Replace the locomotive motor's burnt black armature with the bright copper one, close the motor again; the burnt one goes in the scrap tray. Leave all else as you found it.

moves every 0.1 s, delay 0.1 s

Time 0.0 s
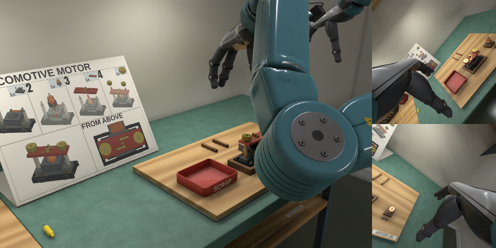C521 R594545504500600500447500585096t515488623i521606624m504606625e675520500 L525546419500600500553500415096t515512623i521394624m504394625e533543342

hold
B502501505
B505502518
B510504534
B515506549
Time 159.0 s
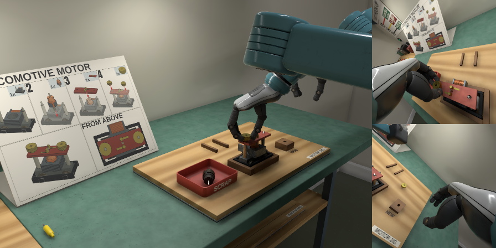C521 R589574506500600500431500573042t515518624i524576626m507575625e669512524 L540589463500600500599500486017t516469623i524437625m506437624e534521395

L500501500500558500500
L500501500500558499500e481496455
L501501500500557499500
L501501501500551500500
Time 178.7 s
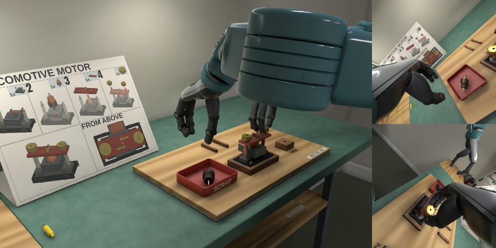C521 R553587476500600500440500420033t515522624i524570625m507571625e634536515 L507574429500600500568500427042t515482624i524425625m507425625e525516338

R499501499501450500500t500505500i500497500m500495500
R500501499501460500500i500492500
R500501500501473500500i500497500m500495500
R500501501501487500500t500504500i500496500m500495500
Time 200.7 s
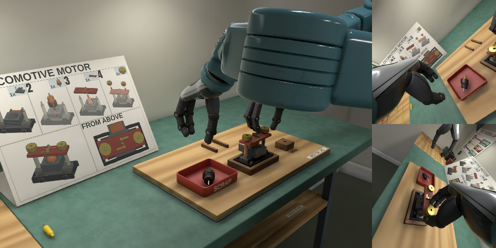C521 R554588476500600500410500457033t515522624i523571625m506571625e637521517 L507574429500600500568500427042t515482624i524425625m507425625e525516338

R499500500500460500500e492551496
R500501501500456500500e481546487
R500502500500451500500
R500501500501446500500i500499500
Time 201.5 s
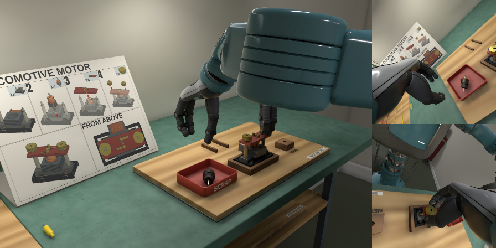C521 R553589476499600499512499401025t515526624i523566625m506566625e616539500 L507574429500600500569500427042t515482624i524425625m507425625e525516338

hold
Rt500501500
Rt501506499i500497499m500498499
R500501501501507500500t501513496i499493497m500495497
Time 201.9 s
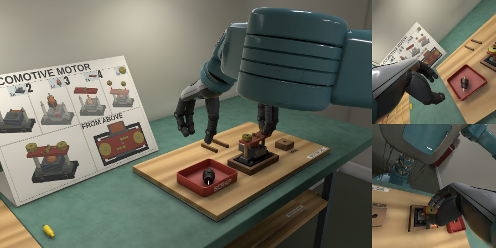C521 R554588476500600499517499401020t515527624i524563626m506563625e615539499 L507574429500600500568500427042t515482624i524425625m507425625e525516338

R500501501501519500500t502519494i499491497m500492496
R500501501501534500500t502517495e531502529
R500501501500547501500t502517495i498490497m499492497
R500501500499551501500
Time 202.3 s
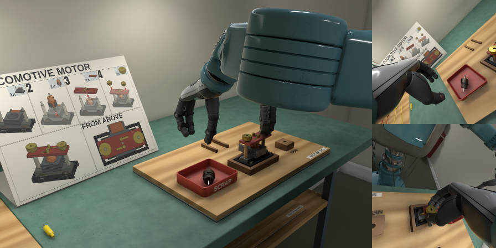C521 R553589476500600501480501402017t515530624i524562625m507562624e627539510 L507574429500600500568500427042t515482624i524425625m507425625e525516338

R500501500499549500500e535491523
R500501500499546500500
R500501500500543501500
R500501500500541501500
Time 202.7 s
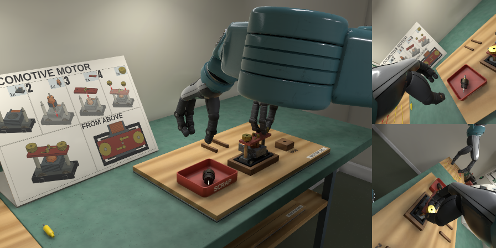C521 R554589476500600501421501439017t515530624i524562625m505562624e638534517 L507574428500600500568500427042t515482624i524425625m507425625e525516338

R500501500499541500500e505497503
R500501500499543500500
R500501501500544500500
R500501500500548500500
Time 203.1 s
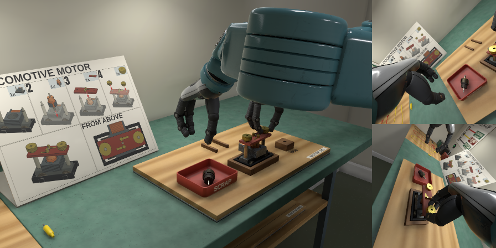C521 R554589476500600500400500496017t515530624i524562625m505562624e638534517 L507574429500600500568500427042t515482624i524425625m507425625e525516338

R499501500500553500500
R499501500500556500500e464506476
R499501501500557500500
R500501500501557499500e460501466
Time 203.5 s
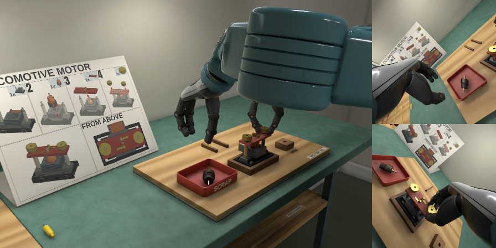C521 R553589476500600499427500568017t515530624i524562625m505562624e624537508 L507574429500600500568500427042t515482624i524425625m507425625e525516338

R500501499500557499500e460484463
R500501500501557499500e463470461
R500501500501557499500e468474459
R500500500500558499500
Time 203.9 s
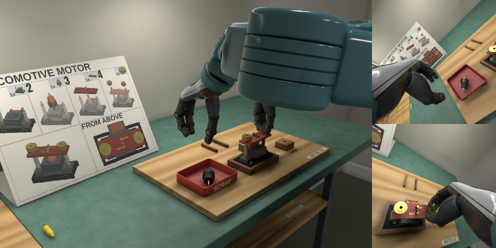C521 R553589476499600500502500600017t514530624i524561625m505562624e609529491 L507574429500600500568500427042t515482624i524425625m507425625e525516338

R500500500500557499500e479504463
R500501500500548499500e484500468
R500500500500536500500t503516495i499492497m500493498e489496476
R500500500500521501500t501507498i499496499m500497499
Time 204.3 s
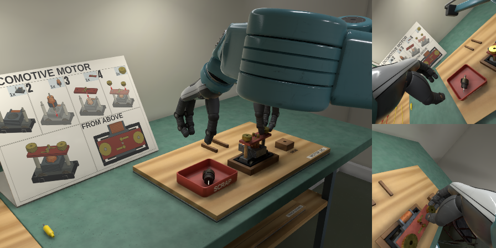C521 R553589476500600500566500575017t514530624i524561625m505562624e603530480 L507574429500600500569500427042t515482624i524425625m507425625e525516338

R500500500t500499500i499500500m500500499
R500499500500492500500t500499500i500501500m500501500
R500497500500479500500t500499500i500502500m500502500
R500497500500465500500t500498500i500502500m500502500e510496522
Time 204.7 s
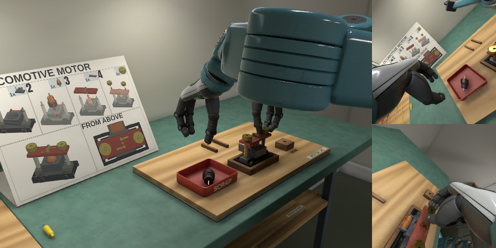C521 R554589476500600500576500565020t514528624i523563625m505563624e602529478 L507574429500600500568500427042t515482624i524425625m507425625e525516338

R500499500500452500500t500496500i500504500m500504500
R499500500500446500500t501495500i500506500m500506500
R500500500500444500500t501497500i500505500e521482532
R501500500500444499500m501503500
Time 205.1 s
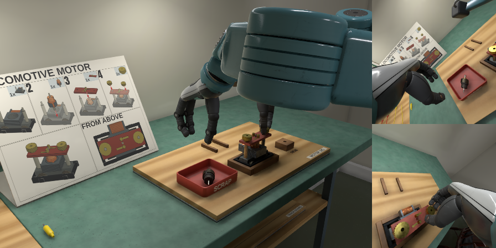C521 R553588476500600500520500598028t514524624i524567625m505568625e608525489 L507574429500600500568500427042t515482624i524425625m507425625e525516338

R501500500500444499500
R500500500499444500500i500501500
R500500500499444500500
R501500500499444500500
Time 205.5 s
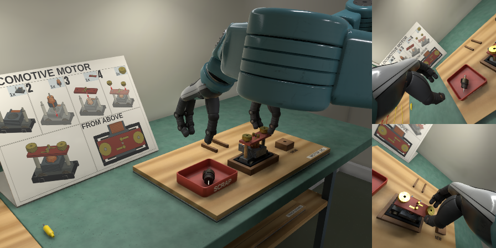C521 R553588476500600500440500580032t515523624i524570625m506570625e620520504 L507574429500600500568500427042t515482624i524425625m507425625e525516338

R501500500499445500500e536498525
R500500500499450500500
R499500501499457500500
R499501501499462500500
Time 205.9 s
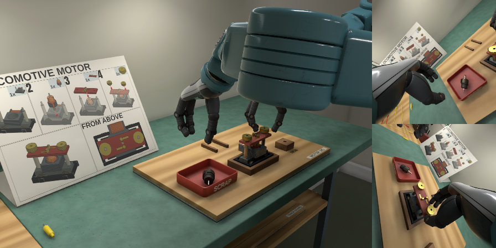C521 R554588475500600501401500512033t515523624i524571625m506570625e634519515 L507574429500600500568500427042t515482624i524425625m507425625e525516338

R499500501499465500500
R499499501499466500500
R499499500500466501500e499525502
R499500500500465500500e497540500
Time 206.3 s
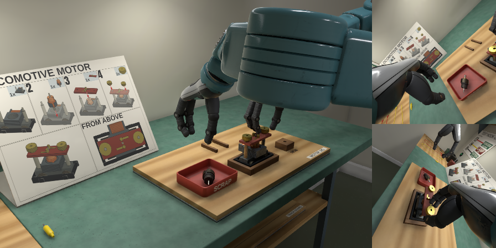C521 R554588476500600500409500459033t515523624i524571625m506570625e637520517 L507574429500600500568500427042t515482624i524425625m507425625e525516338

R500501501500460500500e488548493
R500501501500454500500e478539484
R500502500500449500500
R500501499501446500500t500501500i500498500m500499500
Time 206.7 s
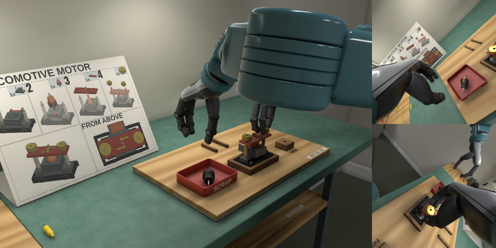C521 R554588476500600500456500410033t515523624i524571625m506570625e629539511 L507574429500600500568500427042t515482624i524425625m507425625e525516338

R500502499501454500500t500504500i500496500m500496500
R500502499501466500500i500496500
R500501500501481500500t500504500i500495500m500496500
Ri500495500m500496500
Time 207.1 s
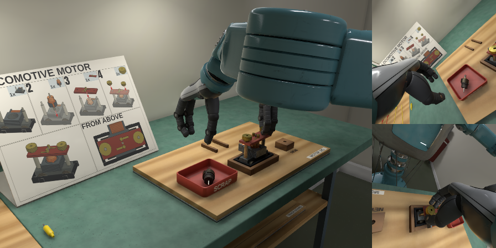C521 R554589476500600499511499401026t515526624i524568625m506567625e617539501 L507574429500600500569500427042t515482624i524425625m507425625e525516338

Rt500503500i500496500m500496500
Rt500501500i500500499m500501500
R500500500501501500500t501507498i500498499m500499499
R500501501501510500500t501513496i499495498m500496498
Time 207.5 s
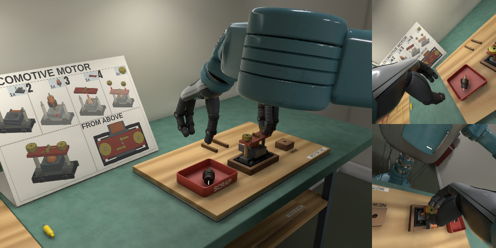C521 R554589476500600500516500401021t515528624i524564625m506565625e616539499 L507574429500600500568500427042t515482624i524425625m507425625e525516338

R500501501500523500500t501514496i499494498m500495498e521501521
R500501500500538500500t501512497i499493498m500495498
R500501500500550500500t502511498
R500501500499552500500t502510498i499494499m499496499e540496529
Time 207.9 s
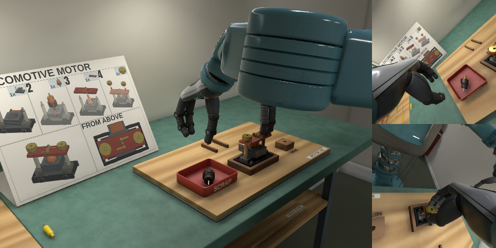C521 R554589476500600501484501401017t515530623i524563624m507563624e624539507 L507574429500600500568500427042t515482624i524425625m507425625e525516338

R500501500499548501500
R500501500500545501500
R500501500499543500500m500497499
R500501500499541500500e509500504
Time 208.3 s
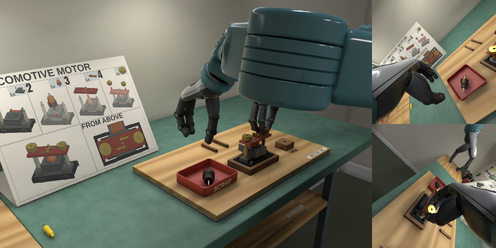C521 R554589476500600501422501437017t515530624i524563625m506563624e638535517 L507574429500600500568500427042t515482624i524425625m507425625e525516338

R499501500500542500500e502511500
R499501500500544500500
R499501500500547500500
R499501500500552500500
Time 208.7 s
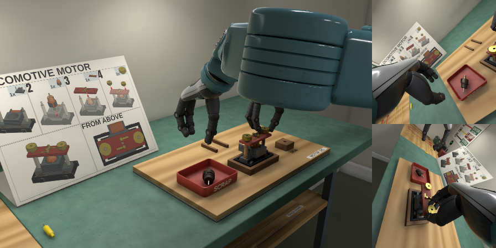C521 R554589476500600500400500495017t513530624i524562625m506563624e639537517 L507574429500600500568500427042t515482624i524425625m507425625e525516338

R499501501500553500500t505510497
R499501501501545500500e470504479
R500500501501532500500
R500500501501517499500
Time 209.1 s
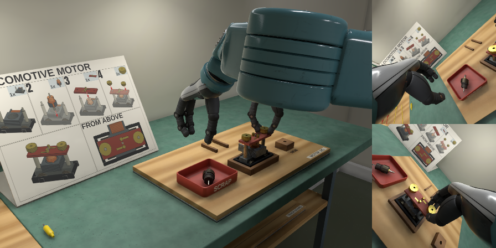C521 R553589476500600499421500562017t513530624i524562625m506564624e628540510 L507574429500600500568500427042t515482624i524425625m507425625e525516338

Rt503508498i499497499
Rt503509498i499496499
hold
Rt502507498i499497499m500497499
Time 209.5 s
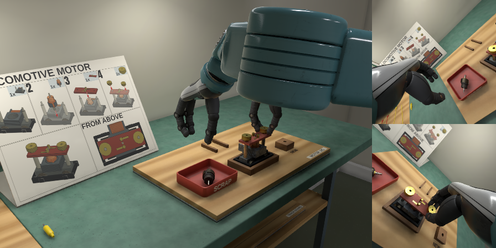C521 R553589476500600500431500573018t515530624i524562625m506564624e625540508 L507574429500600500568500427042t515482624i524425625m507425625e525516338

Rt501502500i500499500m500499500
Rt500499500i500501500m500501500
Rt500499500i500501500m500502500
Rt500499500i500502500m500503500
Rt500498500i500503500m500503500
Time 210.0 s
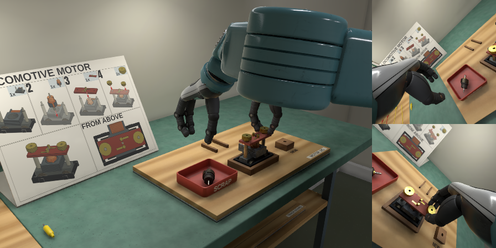C521 R554589476500600500431500573021t515528624i524563625m506565624e625540508 L507574429500600500568500427042t515482624i524425625m507425625e526516338

Rt500496500i500506500m500504500
Rt500495500i500506500
Rt501497500m500503500
hold
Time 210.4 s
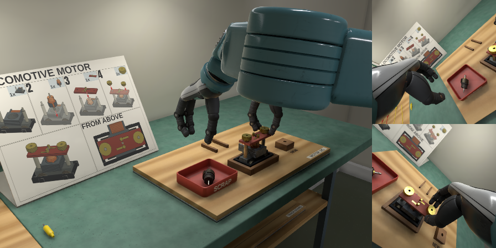C521 R554589476500600500431500573031t514523624i524570625m506569625e625540508 L507574429500600500568500427042t515482624i524425625m507425625e525516338

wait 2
Rm500500501
R500498500
R500494500t500496500i500504500m500504500
R501486501i500505500
R504480503t500496500
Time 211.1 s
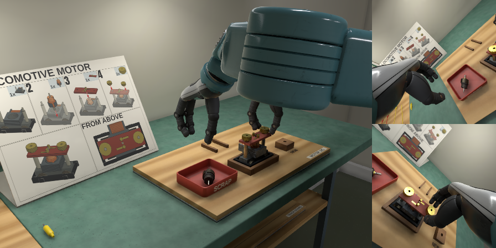C521 R553588476500600500431500573034t515522624i524571625m506572625e625540508 L507574429500600500568500427042t515482624i524425625m507425625e526516338

R513477510
R523480519
R533486528e535490524
R540491533e545492526
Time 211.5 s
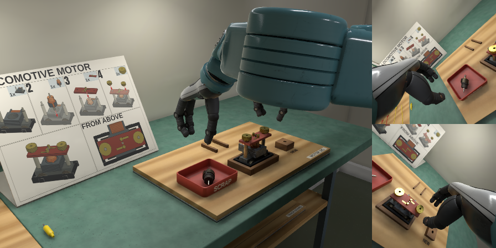C521 R559579480500600500431500573041t515519624i524575625m506575625e630536512 L507574429500600500568500427042t515482624i524425625m507425625e526516338

R542494535e551495523
R542494535e554496519
R541495533e553496514
R537496530e551496510
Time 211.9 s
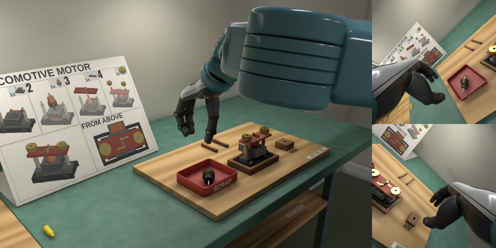C521 R579575497500600500431500572041t515518624i524575625m506575625e657533524 L507574429500600500568500427042t515482624i524425625m507425625e526516338

R527496523
R517497514
R508499506
hold
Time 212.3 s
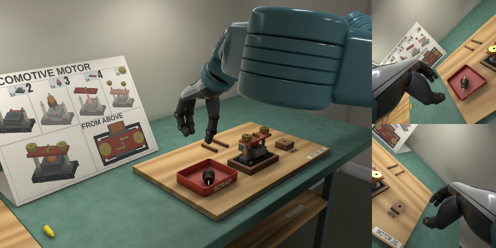C521 R589574505500600500431500572041t515518624i524575625m506575625e669532525 L507574429500600500568500427042t515482624i524425625m507425625e526516338

hold
hold
hold
hold
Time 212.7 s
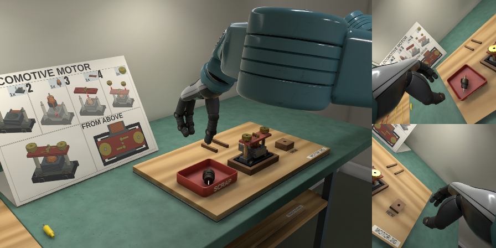C521 R589574506500600500431500573041t515518624i524575625m506575625e669532525 L507574429500600500568500427042t515482624i524425625m507425625e525516338

hold
hold
hold
hold
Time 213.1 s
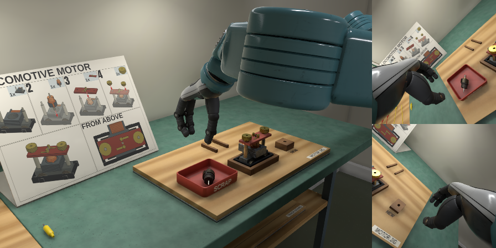C521 R589574506500600500431500573041t515518624i524575625m506575625e669532525 L507574429500600500568500427042t515482624i524425625m507425625e526516338

done
